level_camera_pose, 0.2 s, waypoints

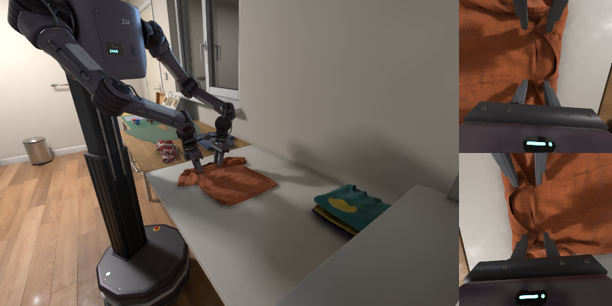R -159 471 916, 20 97 13, 56 0 -83, 32. L -67 471 986, -15 98 -9, -55 -1 83, 32. Base. Camera 1305, 0 39 92, 100 1 0
R460618479520597513556500417032 L483618497485598491445499583032 B500500500

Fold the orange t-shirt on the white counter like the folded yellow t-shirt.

R460620479520597513556500417032 L483621496485598491444499583032
